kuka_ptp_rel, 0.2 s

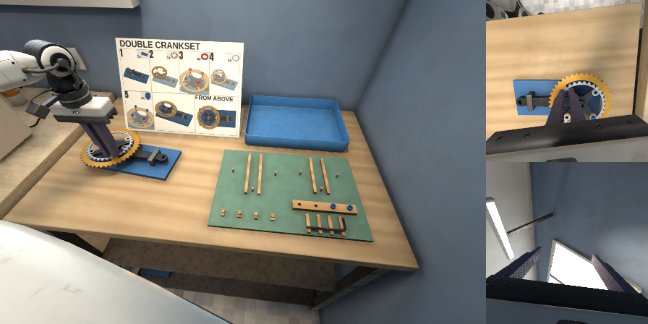R joints 167 -6 148 8 88 57 -124, 385 -15 1883, 63 71 32, 44 2 -90, 128. L joints 99 85 -105 90 -89 84 -157, 394 548 929, 0 0 -100, -32 95 0, 12. Torso joints 391. Base. Head 22 48. Camera 143 30 1359, 62 26 -74, 38 -92 0

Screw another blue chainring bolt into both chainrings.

L: PTP_REL {A1 -0.02, A2 -0.03, A3 0.01, A4 0.06, A5 -0.11, A6 0.02, A7 -0.30}
L: GRIP(26.7)
